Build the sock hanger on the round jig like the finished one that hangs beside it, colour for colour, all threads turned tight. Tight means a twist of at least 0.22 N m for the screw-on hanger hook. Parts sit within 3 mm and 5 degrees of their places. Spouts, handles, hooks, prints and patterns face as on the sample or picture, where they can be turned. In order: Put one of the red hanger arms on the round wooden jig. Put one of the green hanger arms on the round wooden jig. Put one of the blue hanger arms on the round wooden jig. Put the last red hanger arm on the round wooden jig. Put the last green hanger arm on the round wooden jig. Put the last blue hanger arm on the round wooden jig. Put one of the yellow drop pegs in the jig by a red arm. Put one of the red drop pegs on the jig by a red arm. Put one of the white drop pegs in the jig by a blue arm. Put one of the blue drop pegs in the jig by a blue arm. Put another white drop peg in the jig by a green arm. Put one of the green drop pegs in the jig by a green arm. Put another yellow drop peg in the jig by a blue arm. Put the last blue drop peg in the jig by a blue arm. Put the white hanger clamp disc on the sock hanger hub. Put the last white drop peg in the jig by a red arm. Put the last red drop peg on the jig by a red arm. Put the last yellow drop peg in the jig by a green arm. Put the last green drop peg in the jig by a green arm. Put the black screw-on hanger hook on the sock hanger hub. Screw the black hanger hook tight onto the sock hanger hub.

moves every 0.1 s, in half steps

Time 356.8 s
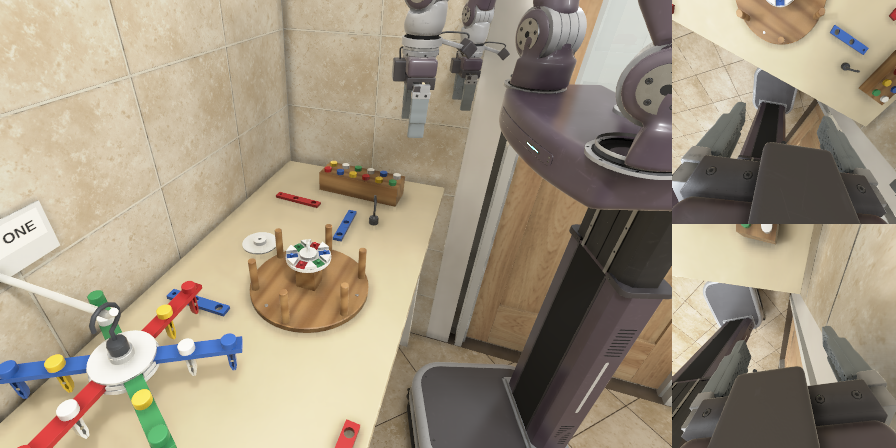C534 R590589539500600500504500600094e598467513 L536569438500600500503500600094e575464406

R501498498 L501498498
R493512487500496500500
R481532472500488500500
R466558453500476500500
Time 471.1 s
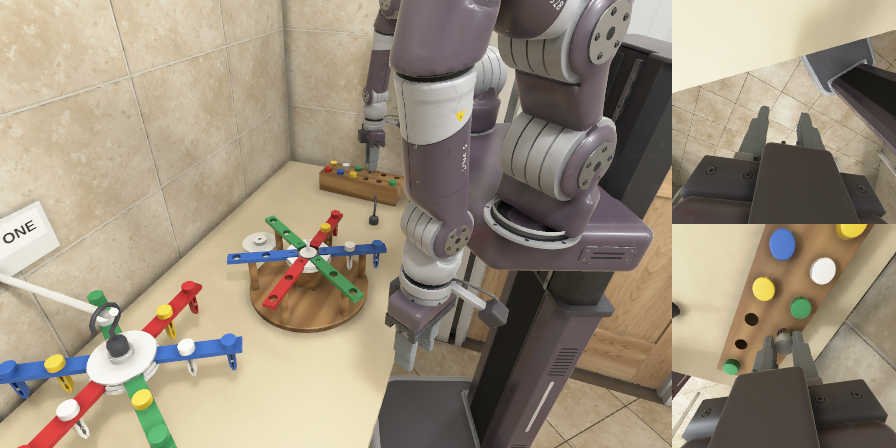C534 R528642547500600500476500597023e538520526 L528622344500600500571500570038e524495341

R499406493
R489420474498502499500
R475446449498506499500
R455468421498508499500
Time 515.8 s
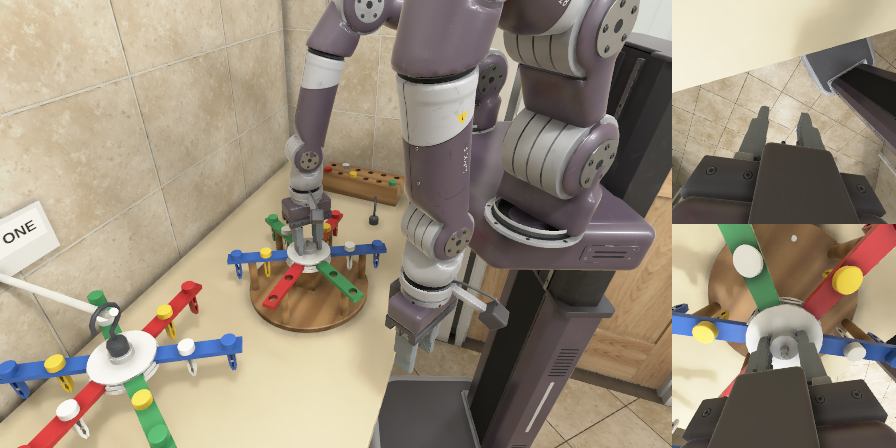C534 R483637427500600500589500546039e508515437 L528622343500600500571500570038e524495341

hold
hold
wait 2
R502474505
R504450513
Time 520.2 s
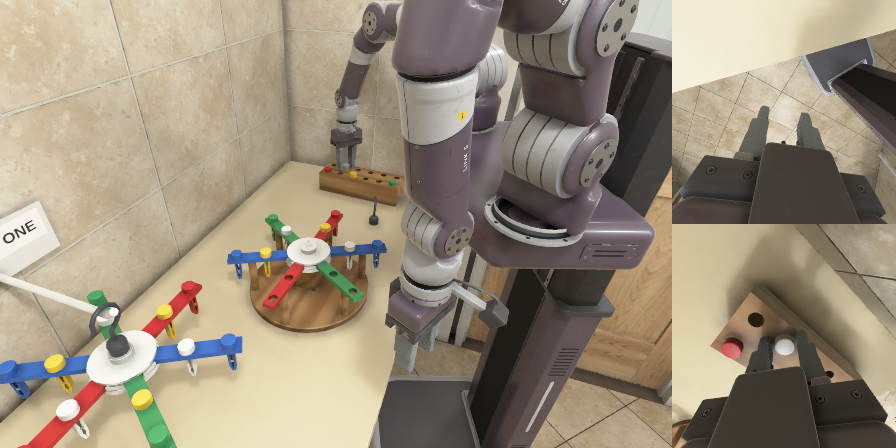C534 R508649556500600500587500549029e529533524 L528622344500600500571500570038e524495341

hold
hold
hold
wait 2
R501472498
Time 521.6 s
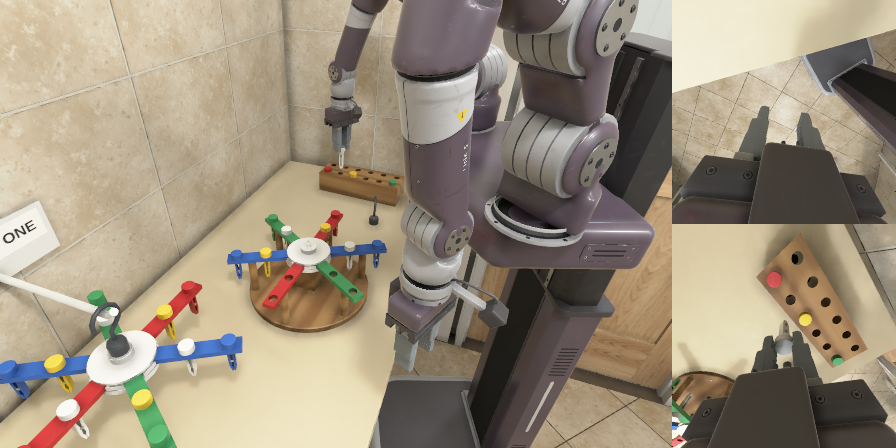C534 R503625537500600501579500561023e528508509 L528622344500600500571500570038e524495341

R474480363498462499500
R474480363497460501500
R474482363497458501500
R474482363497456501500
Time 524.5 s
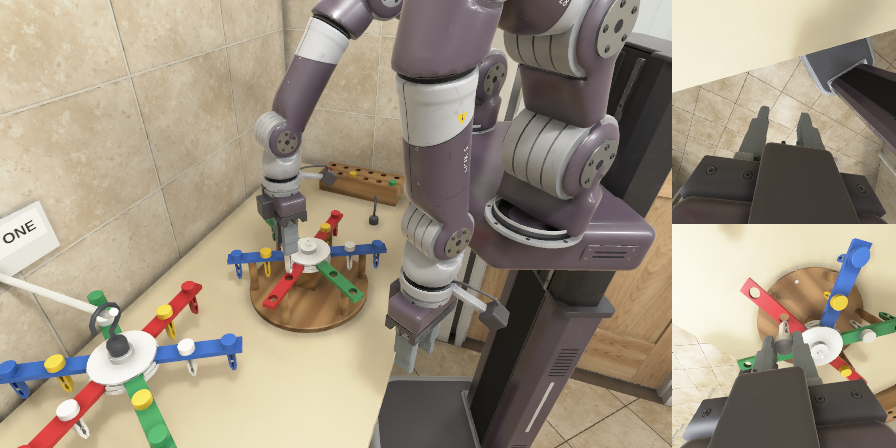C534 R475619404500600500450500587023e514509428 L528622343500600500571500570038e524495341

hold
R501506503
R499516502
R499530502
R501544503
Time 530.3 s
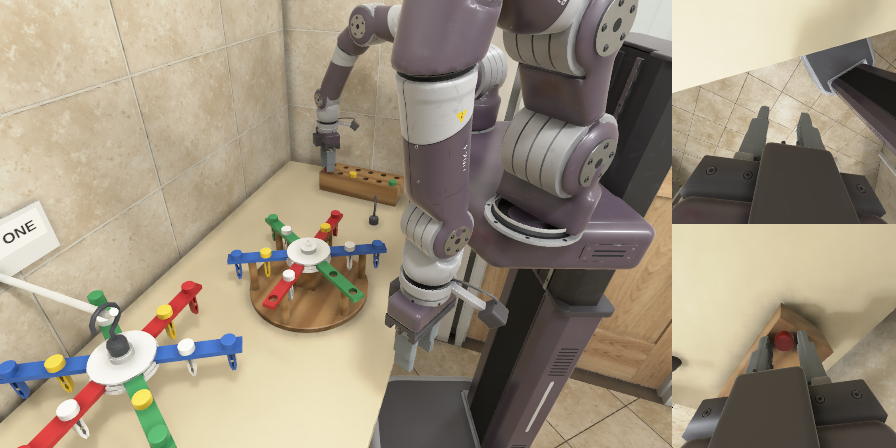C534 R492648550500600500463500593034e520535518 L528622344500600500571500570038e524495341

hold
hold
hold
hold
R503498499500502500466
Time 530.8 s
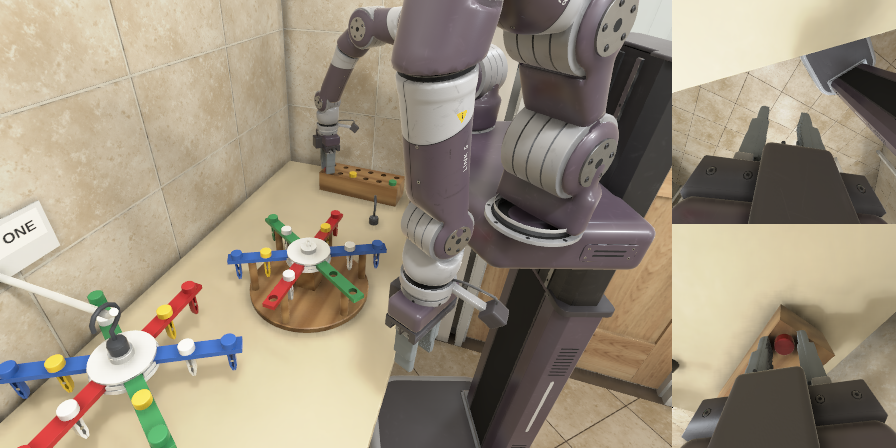C534 R492649550500600500463500593034e520536518 L528622344500600500571500570038e524495341

hold
hold
hold
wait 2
R501474498
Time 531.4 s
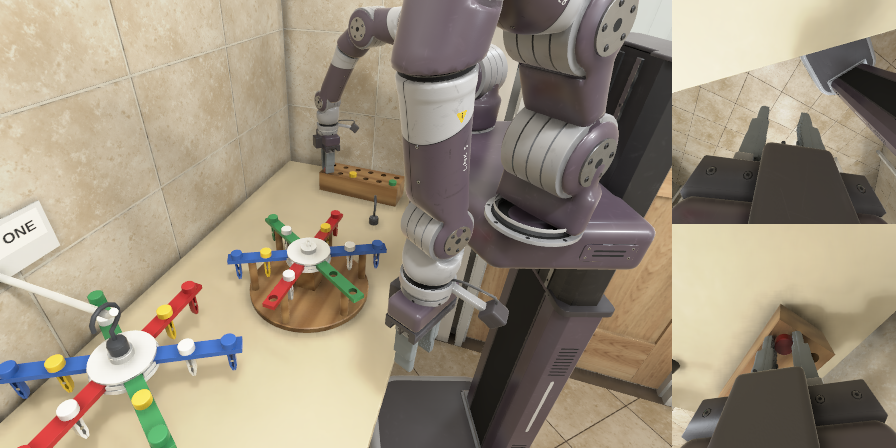C534 R492649550500600500464500593023e520536518 L528622344500600500571500570038e524495341

R501446498
R502416496
R502402492498498499500
R498418470498494499500
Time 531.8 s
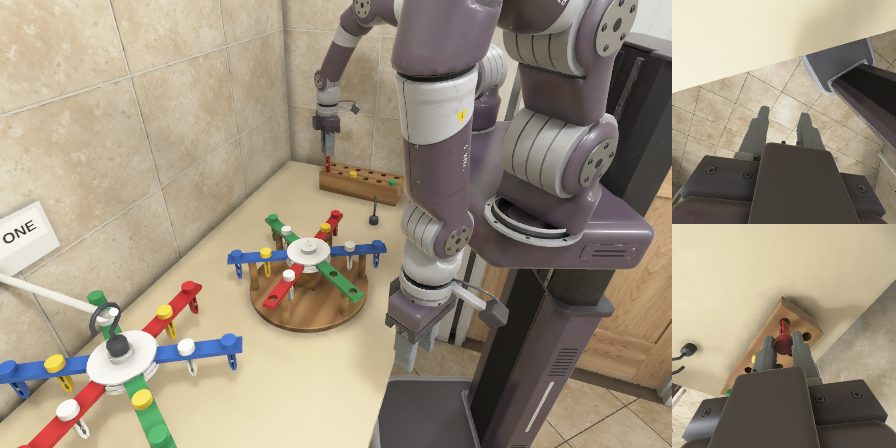C534 R492631549500600500463500593023e522523515 L528622344500600500571500570038e524495341

R494446441498488499500
R490470407498482499500
R484480384500476500500
R482484369500470500500
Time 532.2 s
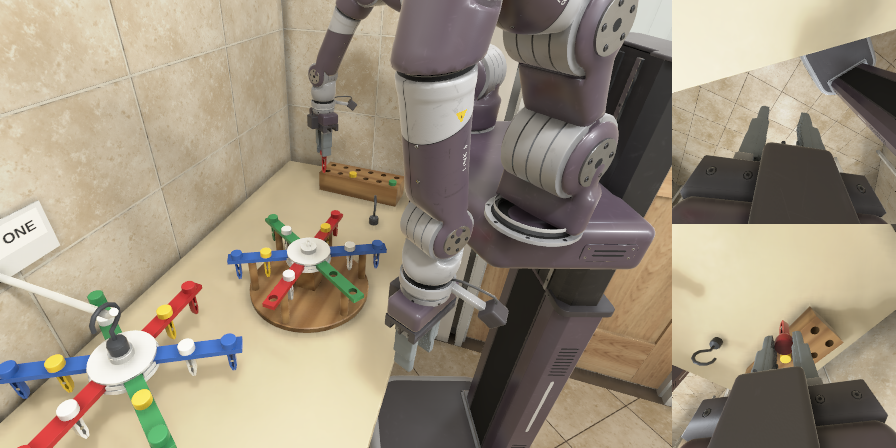C534 R490626532500600501452500588023e520512504 L528622344500600500571500570038e524495341

R483486367498466499500
R484486370498464499500e475468431 Le502500501
R484486370497462501500
R484488370497460501500
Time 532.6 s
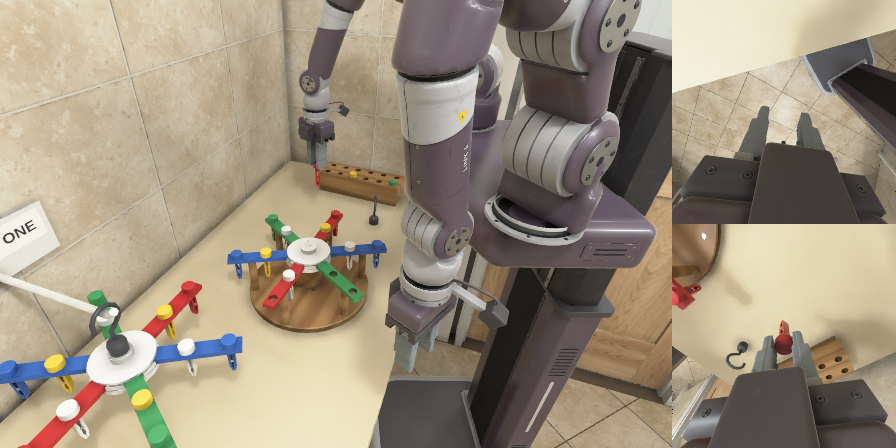C534 R485622501500600501429499570023e516504488 L528622344500600500571500570038e524495341

R482488369497458501500
R482486369498456499500
R481486371498456499500
R481488371497456501500
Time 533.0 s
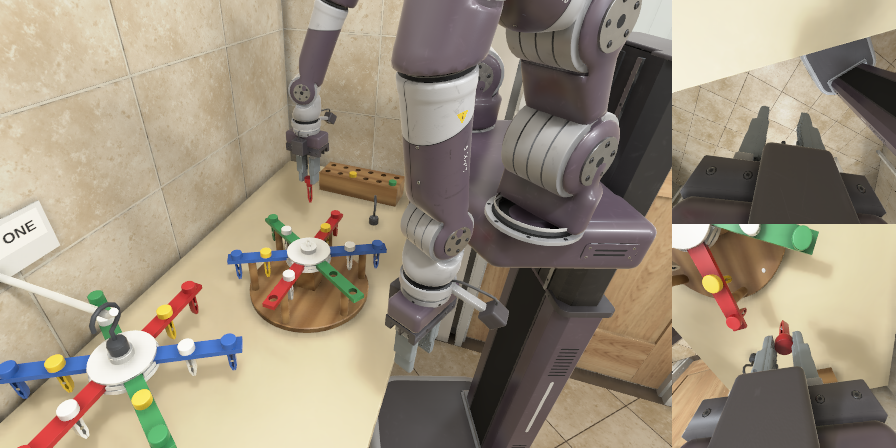C534 R481620474500600501410500545023e513501471 L528622344500600500571500570038e524495341

R483488372496454500500
R484486370496454500500
R482486369497456501500
R481488371498458499500
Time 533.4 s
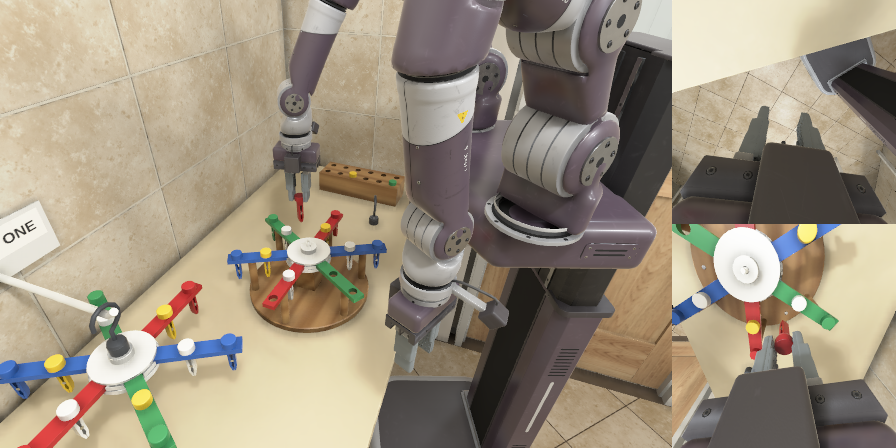C534 R477617446500600501401500514023e513500454 L528622344500600500571500570038e524495341

R481488371498458499500
R481488371497458501500
R481486371497462501500
R481488371497464501500
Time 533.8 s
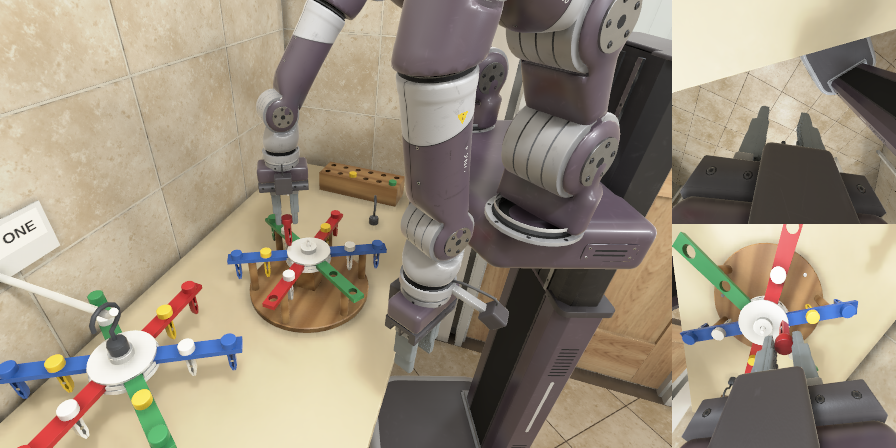C534 R473615419501600501401501485023e513503438 L528622343500600500571500570038e524495341

R481490371497466501500
R482500374497470501500
R484510384497476501500
R489524416497482501500
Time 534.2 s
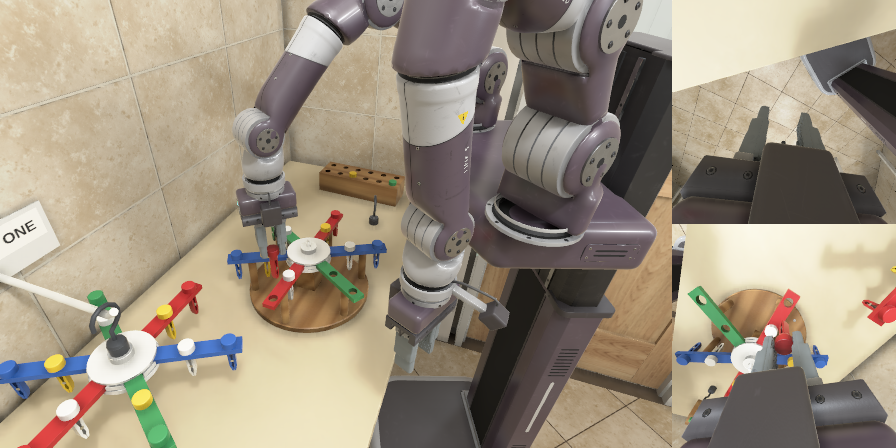C534 R469616393501600501406501465023e513512424 L528622343500600500571500570038e524495341

R493530452497488501500
R498522481
hold
hold
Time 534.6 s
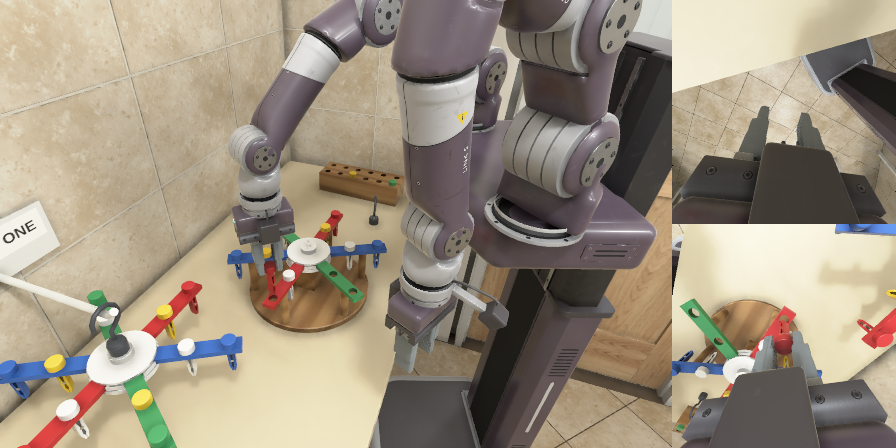C534 R468620389500600500407500462023e512517420 L528622344500600500571500570038e524495342

R502498501
Le511500506
R502504501
R504512502
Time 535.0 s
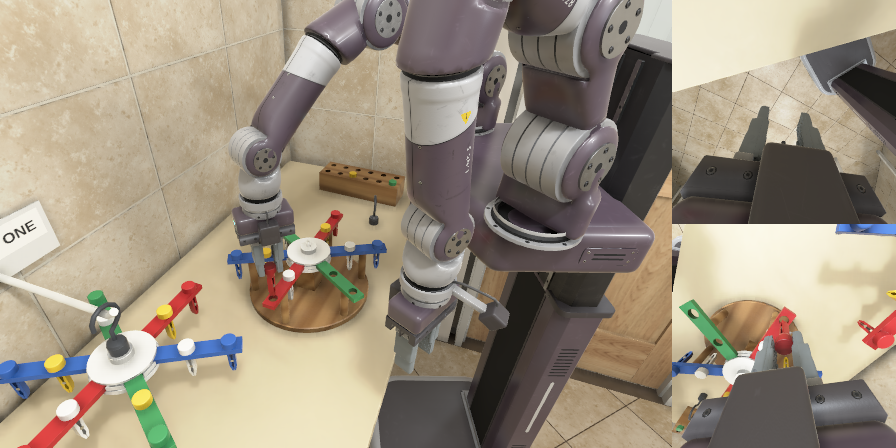C534 R468620389500600500407500462023e512518420 L528622343500600500571500570038e526495342

R504530502
R502550501
R502556501
R501552503
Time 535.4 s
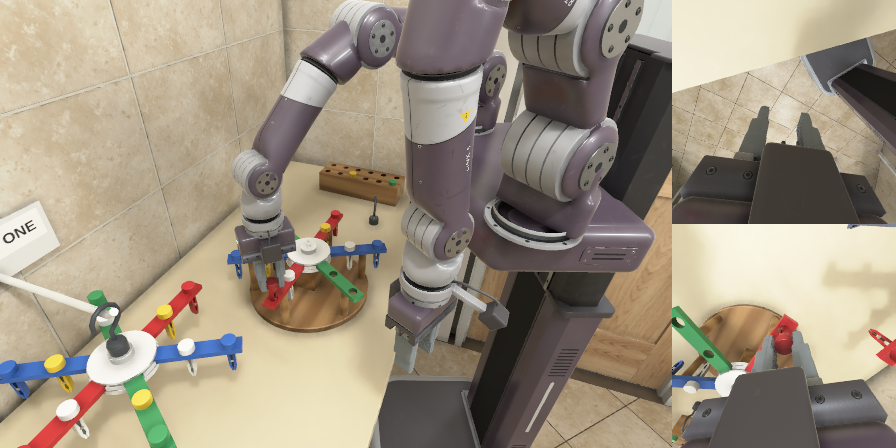C534 R468631389501600500407501462023e510525419 L528622343500600500571500570038e526495342

R503532504
hold
hold
R502498501
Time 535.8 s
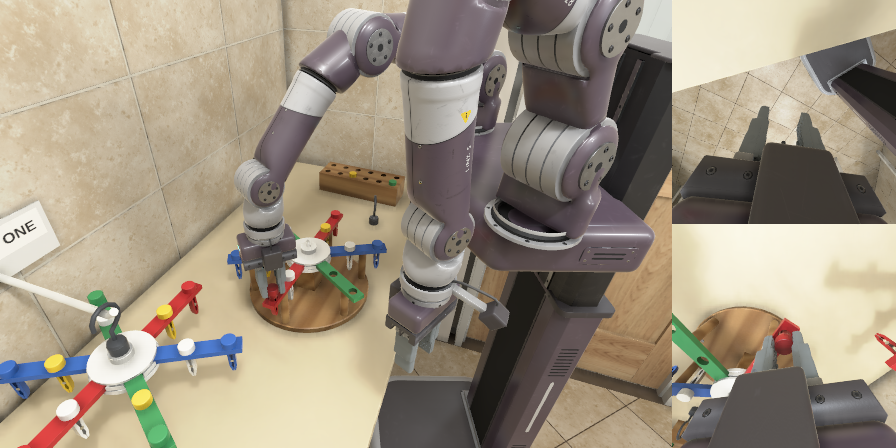C534 R468634389500600500407500462023e509528418 L528622343500600500571500570038e526495342

hold
R502500501
R501514503
R503528504
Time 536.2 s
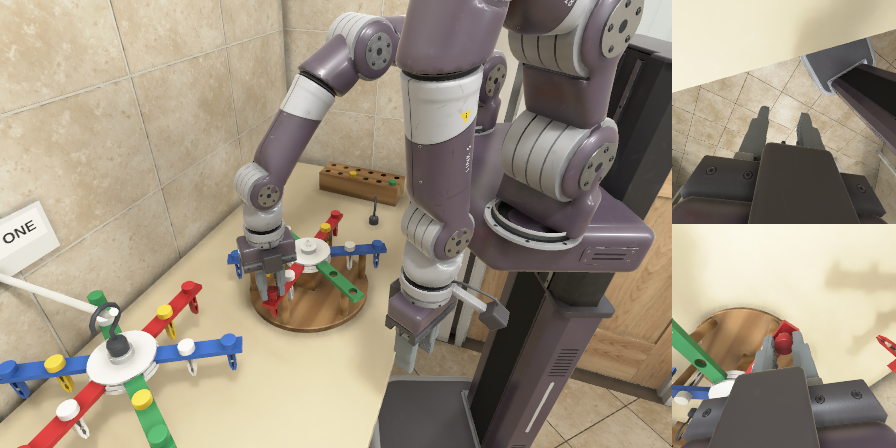C534 R468636389501600500407500462023e509529418 L528622343500600500571500570038e526495342

R503522504
hold
hold
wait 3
R503498504
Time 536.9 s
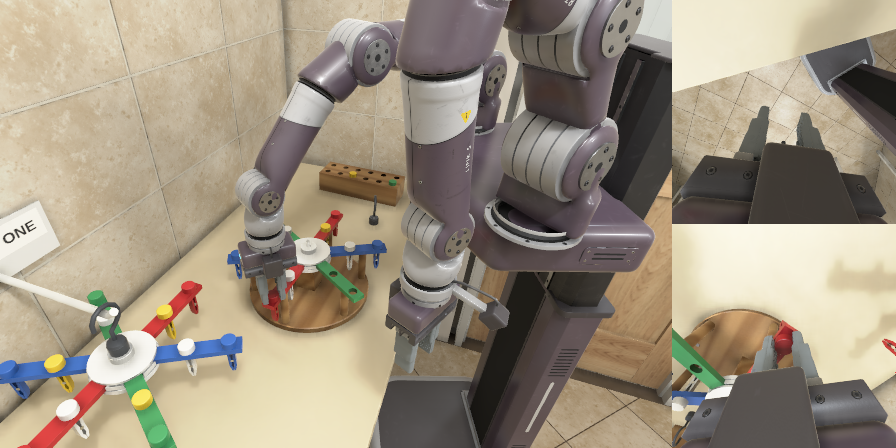C534 R468638389500600500407500462023e508531418 L528622343500600500571500570038e526495342

hold
hold
hold
R502498501500500500511
hold
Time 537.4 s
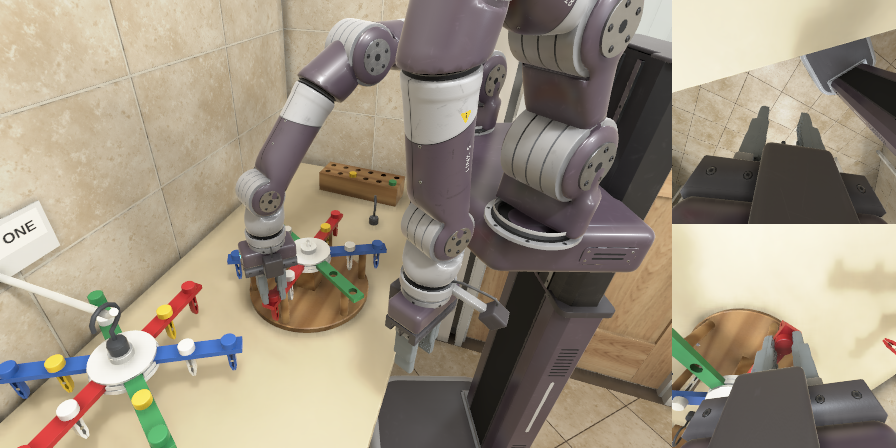C534 R468638389500600500407500462023e508531418 L528622343500600500571500570038e526495342

hold
hold
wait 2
R502474505
R504450513
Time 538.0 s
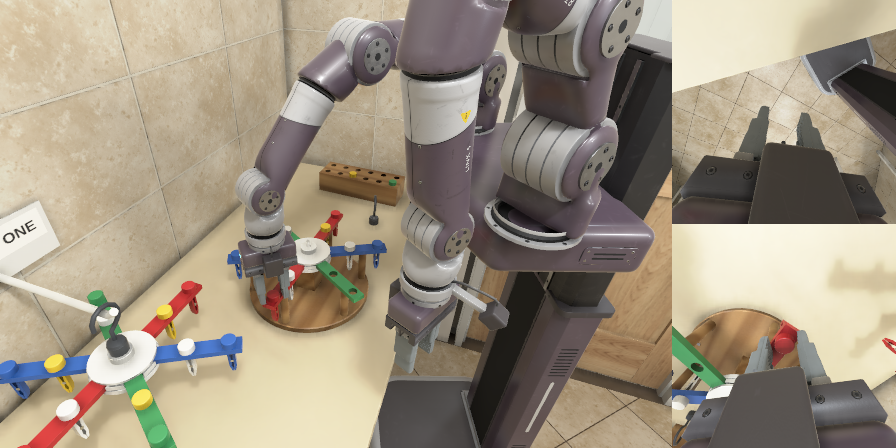C534 R468636390500600500407500462034e509530418 L528622343500600500571500570038e526495342

R515440541500502500500
R526446576
R533464607500502500500
R538482623
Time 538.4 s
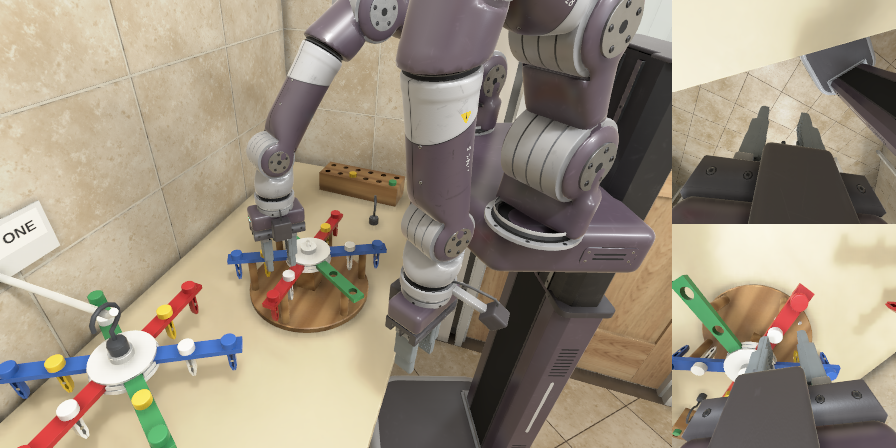C534 R473626403500600499407499463034e511515427 L528622343500600500571500570038e526495342

R540498631501504498500
R540506631
R541510629503504499500
R541512629502504501500
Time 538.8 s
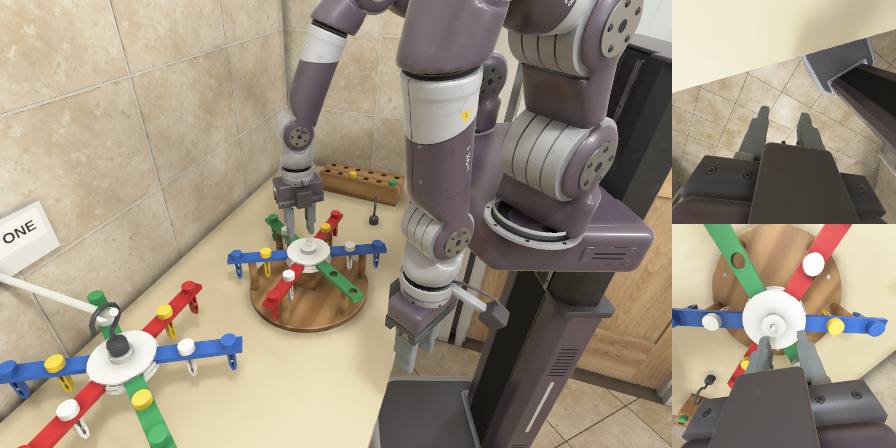C534 R480627431500600499406500465034e512508442 L528622343500600500571500570038e526495342

R540514631502504501500
R540514631503504499500
R540514631501504498500
R540514631501504498500
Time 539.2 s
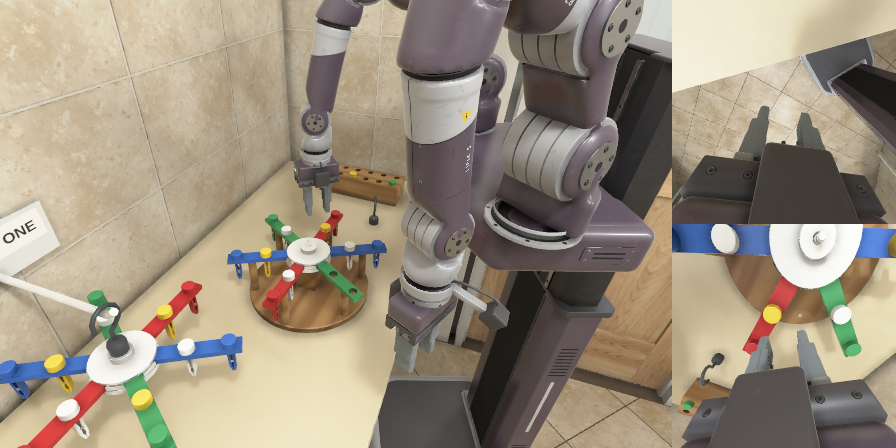C534 R488630458500600499405500468034e511506459 L528622343500600500571500570038e526495342

R541516629503504499500
R541516629502504501500
R541514629502506501500
R541514629
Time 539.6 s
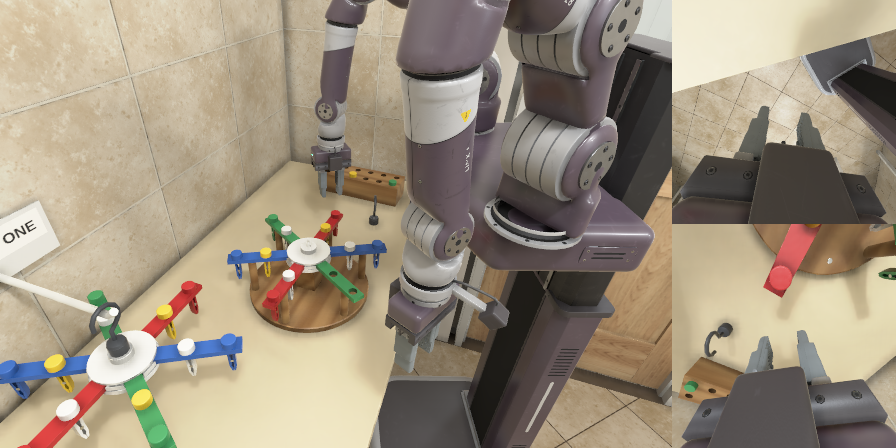C534 R496633485500600499404499471034e514508480 L528622344500600500571500570038e526495342

R540514631503504499500
R540514631503504499500
R541516629
R539514628503504499500
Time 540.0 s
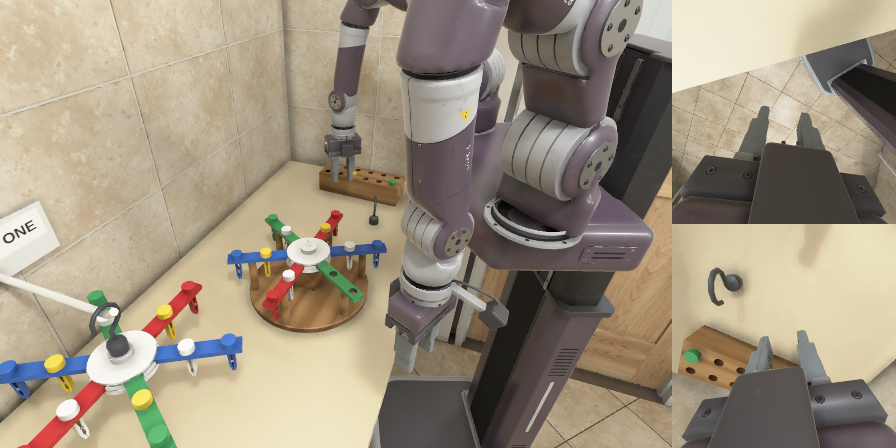C534 R505636513500600499403500474034e521512500 L528622344500600500571500570038e526495342

R539514628
R537512620
R530510594502502501500
R521506567
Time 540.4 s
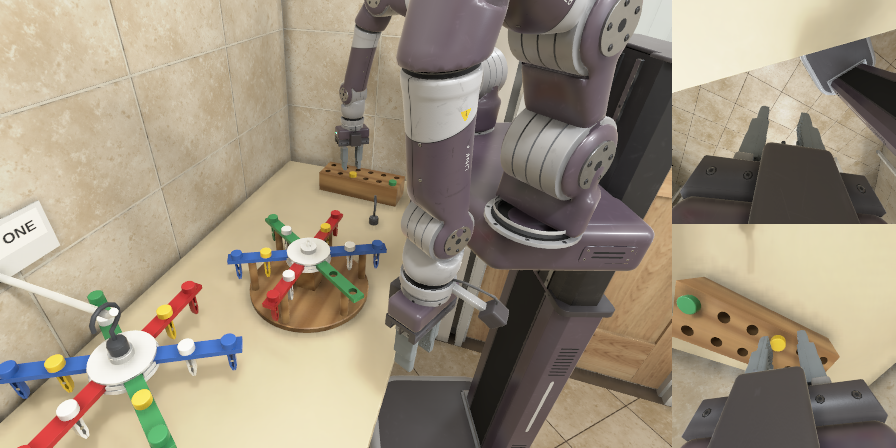C534 R511639535500600499403500475034e529518514 L528622344500600500571500570038e526495342

R514502534
R505500512503500499500
hold
R501498498
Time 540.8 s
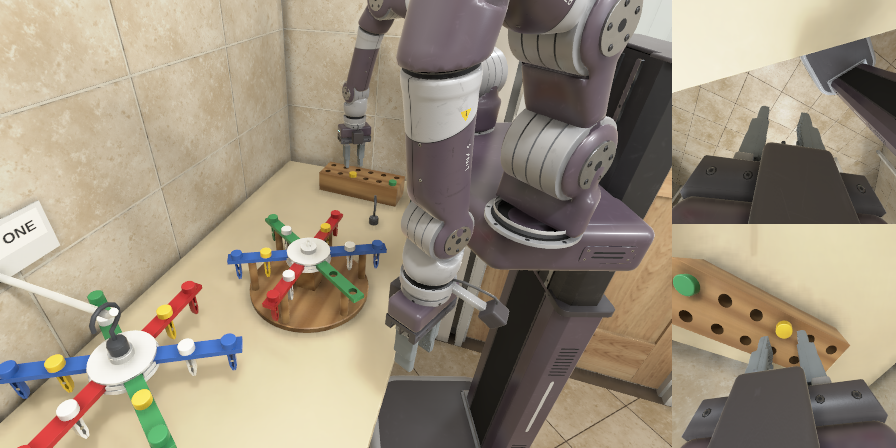C534 R513640541500600500403500476034e530520517 L528622344500600500571500570038e526495342

hold
hold
R501498498
R502498496
hold
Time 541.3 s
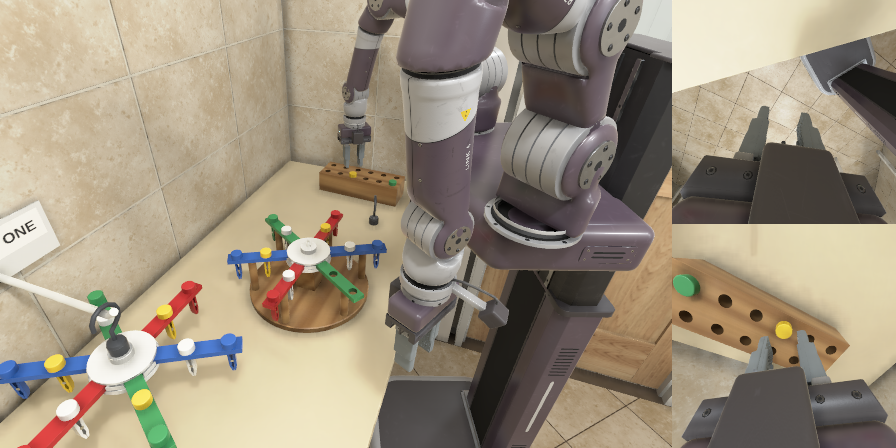C534 R513640541500600500403500476034e530519516 L528622344500600500571500570038e526495342

hold
hold
R501518498
R501538498
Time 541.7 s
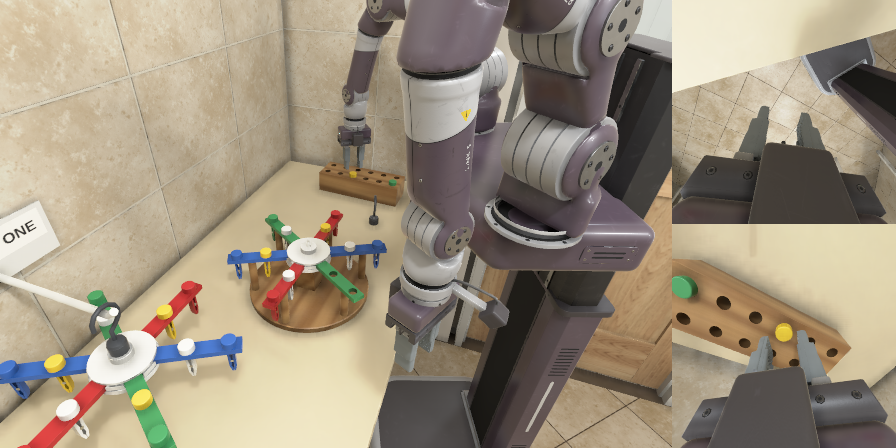C534 R513641541500600500403500476034e530521517 L528622344500600500571500570038e526495342

R503542499
R502532501
R501518498
hold
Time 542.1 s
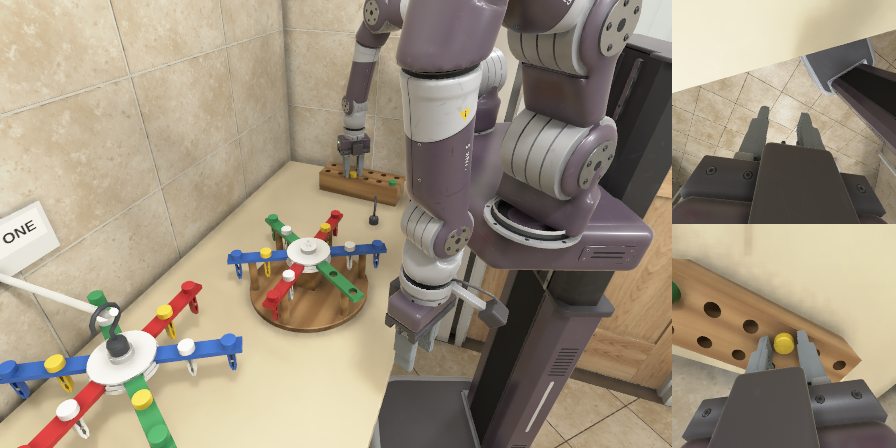C534 R513649541500600500403500476034e529527519 L528622344500600500571500570038e526495342

hold
hold
R503498499
R503498499500500500466
hold
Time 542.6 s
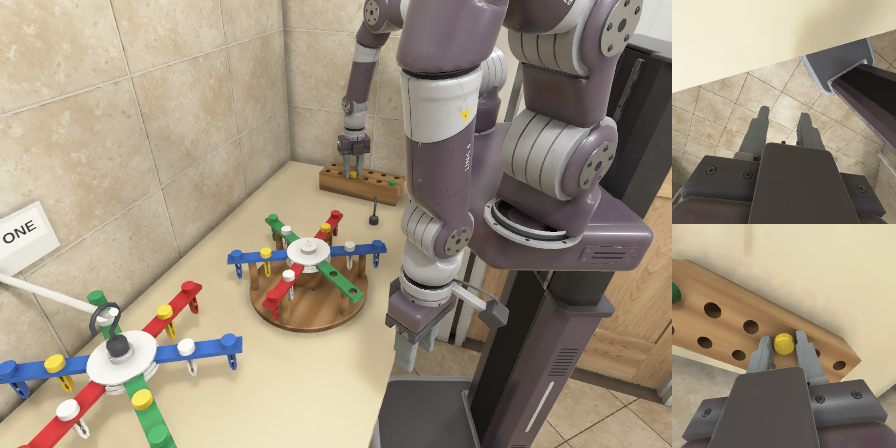C534 R513649541500600500403500476024e529527519 L528622344500600500571500570038e526495342

hold
hold
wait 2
R501474498
R501446498
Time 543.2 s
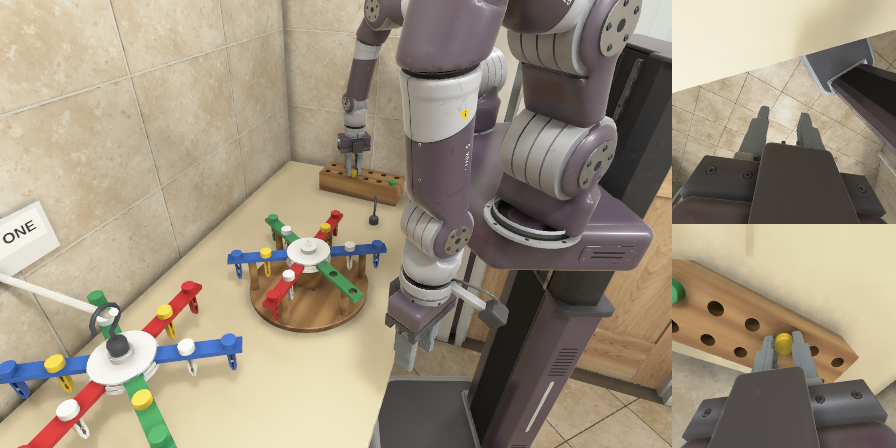C534 R513645541500600500403500476023e529525518 L528622344500600500571500570038e526495342

R503416499
R503404495
R498418470500502500500
R495444436498504499500
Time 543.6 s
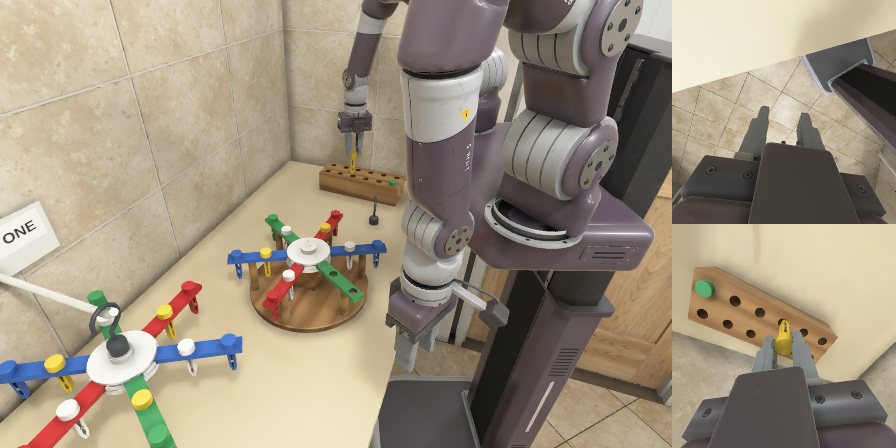C534 R513629539500600501403500477023e532510512 L528622344500600500571500570038e526495342

R491464403498508499500
R489474382498510499500
R488478370498512499500
R487480367498514499500
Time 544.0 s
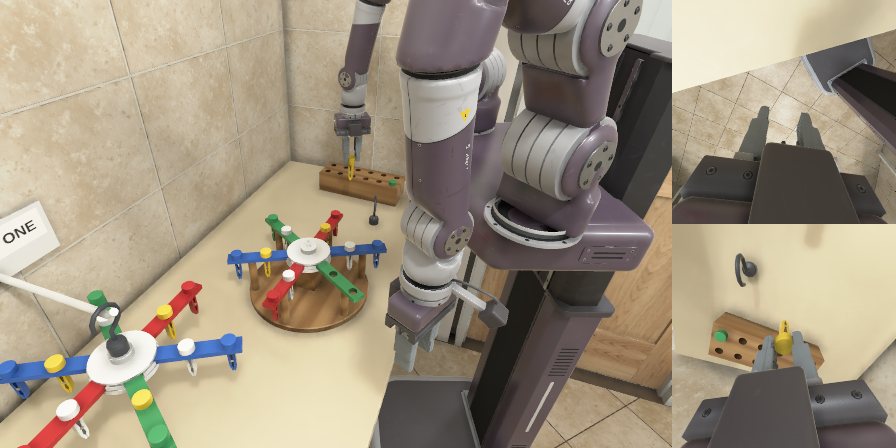C534 R510623512500600501401500485023e529501498 L528622344500600500571500570038e526495342

R487480367497514501500
R489480368497514501500
R489480368497516501500
R488480370498518499500
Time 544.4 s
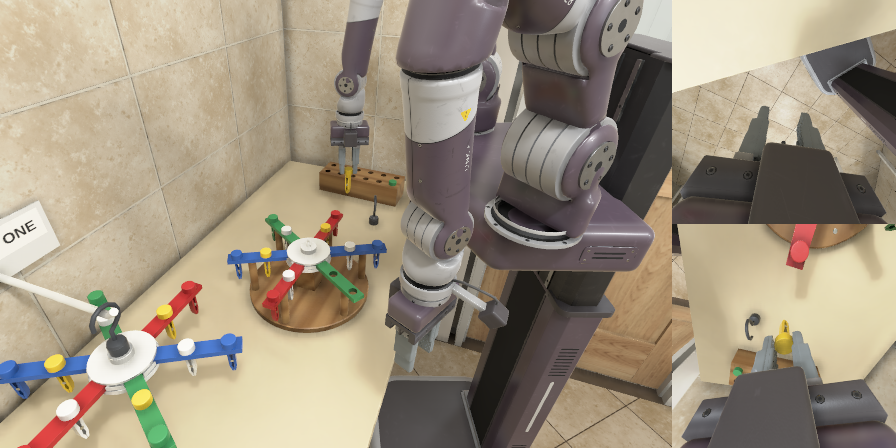C534 R507618484500600501400500496023e526495479 L528622344500600500571500570038e526495342

R488480370498518499500
R489480368497516501500
R489480368497516501500
R486480369496518500500
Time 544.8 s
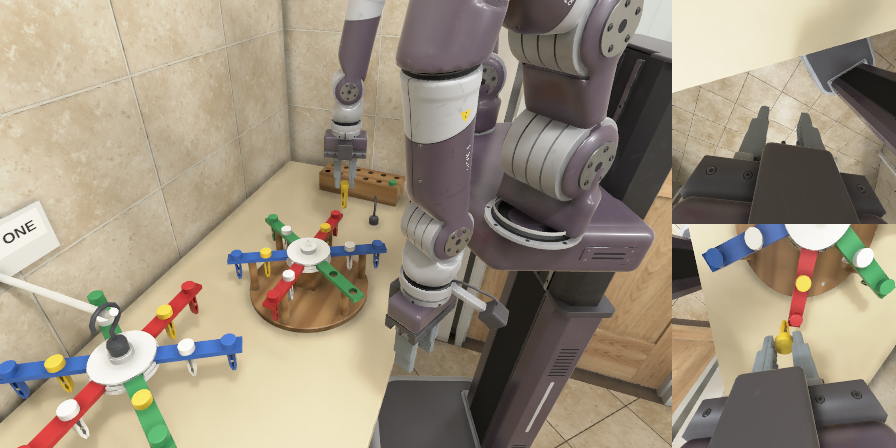C534 R503614457500600502400499509023e527491460 L528622344500600500571500570038e526495342

R486482369496516500500
R487484367498516499500
R487488367498514499500
R486496369496512500500
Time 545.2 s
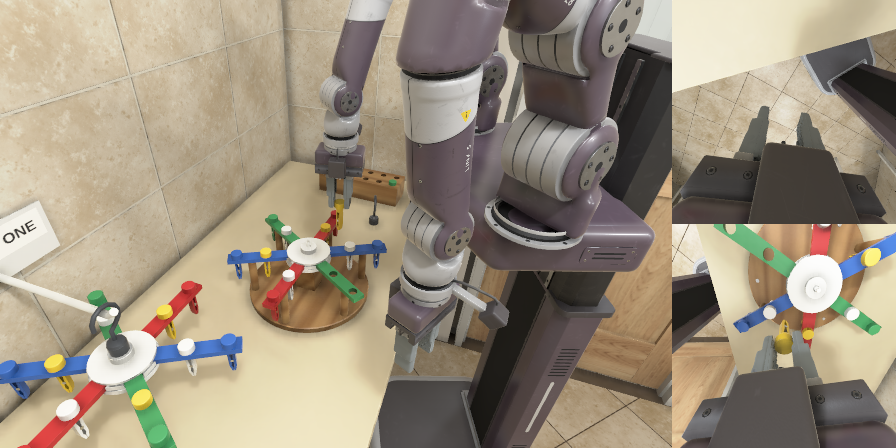C534 R500611429500600502402499519023e529491443 L528622344500600500571500570038e526495342

R487510376496512500500
R490524389497510501500
R493536422497506501500
R498540461498504499500
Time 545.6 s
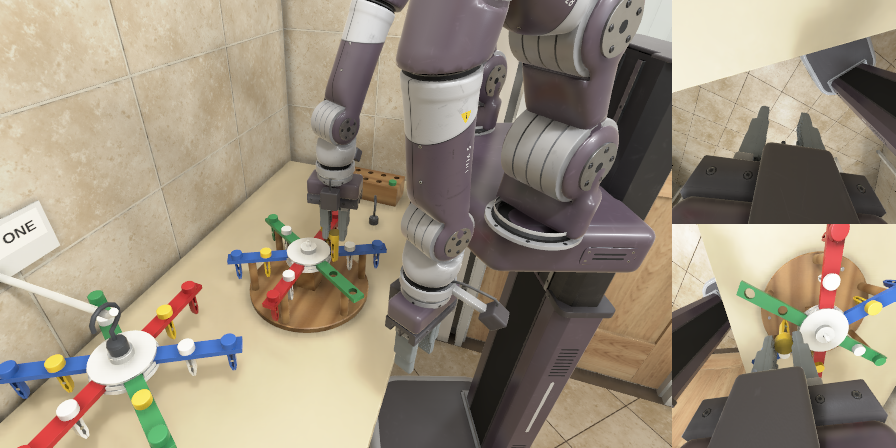C534 R498617409500600501403500525023e527498430 L528622343500600500571500570038e526495342

R500528487
hold
hold
hold
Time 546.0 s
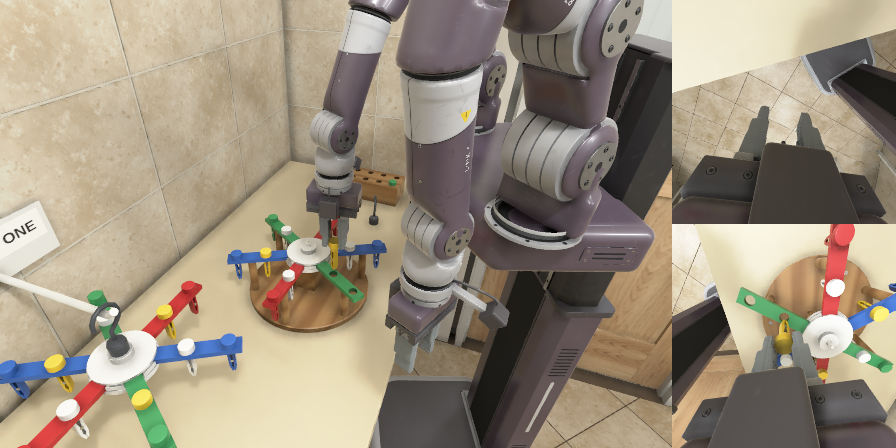C534 R498619408500600501403500526023e525501428 L528622344500600500571500570038e526495342

hold
hold
hold
R503500504
hold
